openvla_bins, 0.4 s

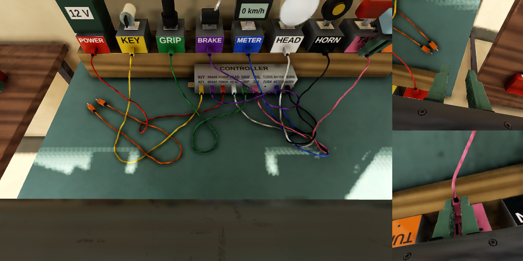R 482 -223 517, 0 22 97, -100 0 -1, 11. L -401 -87 349, 1 20 98, -100 -1 1, 27. Base. Head 0 60. Camera 460, 0 -50 -87

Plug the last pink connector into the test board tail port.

128 121 133 132 129 127 0 128 128 128 128 128 128 63 128 128 128 128 128
